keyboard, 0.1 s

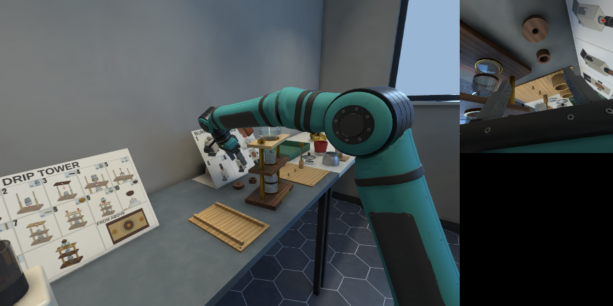R 17 300 891, 43 86 26, -52 0 85, 82. Camera 443, -2 29 96, 100 6 0

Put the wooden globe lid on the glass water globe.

> a2 f14 w2 q1
